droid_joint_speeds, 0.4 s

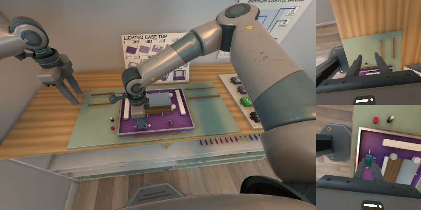R joints 101 11 -112 116 -89 68 16, 456 19 49, -1 0 -100, 100 -5 -1, 23. L joints 100 52 -93 113 97 -92 -33, 555 284 172, 0 0 -100, 100 -5 0, 50. Torso joints 654. Base. Camera 131 -10 574, 62 -10 -77, -15 -99 0

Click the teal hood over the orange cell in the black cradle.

[-0.06, -0.01, -0.04, -0.01, -0.07, -0.02, 0.01, 1.00, 0.00, 0.00, 0.00, 0.00, 0.00, 0.00, 0.00, 0.61, 0.000, 0.000, 0.000, 0.000]
